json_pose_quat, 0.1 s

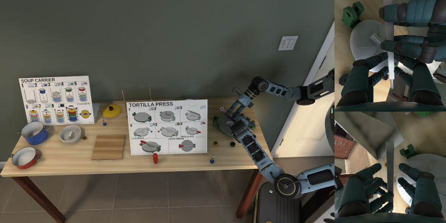R 533 -115 139, 50 50 -70, -3 -80 -60, 35, tips 19 -26 131, 19 26 131, -19 26 131, -19 -26 131. L 477 -89 117, -1 -78 -62, -48 -54 69, 7, tips 19 13 129, 19 -11 129, -19 -9 130, -19 15 129. Base. Camera 534 838 1080, 26 -65 -71, -94 -33 -4
{"right": {"position": [0.533, -0.115, 0.139], "rotation": [0.301, -0.917, 0.097, -0.242], "gripper": 0.035, "thumb": [0.019, -0.026, 0.131], "index": [0.019, 0.026, 0.131], "middle": [-0.019, 0.026, 0.131], "ring": [-0.019, -0.026, 0.131]}, "left": {"position": [0.477, -0.089, 0.117], "rotation": [0.423, 0.871, -0.227, 0.102], "gripper": 0.007, "thumb": [0.019, 0.013, 0.129], "index": [0.019, -0.011, 0.129], "middle": [-0.019, -0.009, 0.130], "ring": [-0.019, 0.015, 0.129]}, "base": [0.000, 0.000, 0.000]}

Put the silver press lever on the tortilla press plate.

{"right": {"gripper": 0.025, "thumb": [0.019, -0.021, 0.131], "index": [0.019, 0.021, 0.131], "middle": [-0.019, 0.021, 0.131], "ring": [-0.019, -0.021, 0.131]}, "left": {"position": [0.477, -0.089, 0.118], "rotation": [0.423, 0.871, -0.228, 0.102], "gripper": 0.000, "thumb": [0.019, -0.010, 0.118], "index": [0.018, 0.024, 0.102], "middle": [-0.020, 0.024, 0.106], "ring": [-0.020, -0.020, 0.105]}}
